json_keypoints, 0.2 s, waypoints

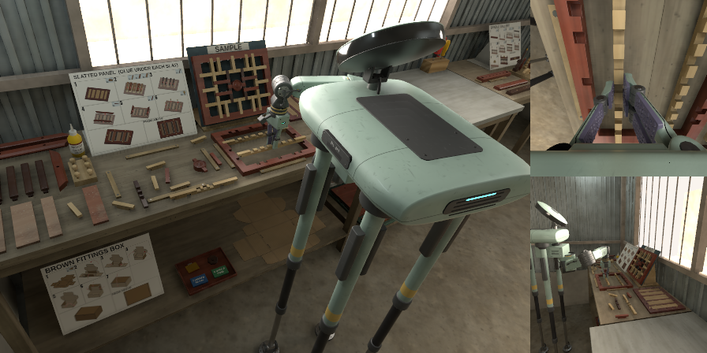R 538 71 53, 0 0 -100, 98 19 0, 13. Base. Camera -547 612 861, 70 -34 -63, -35 -93 11
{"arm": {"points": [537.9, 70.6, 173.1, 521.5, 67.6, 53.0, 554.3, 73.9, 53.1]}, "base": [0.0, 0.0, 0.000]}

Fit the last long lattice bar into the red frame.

{"arm": {"points": [537.7, 70.6, 169.1, 528.0, 68.9, 49.0, 547.7, 72.7, 49.1]}, "base": [-0.5, 0.2, 0.000]}
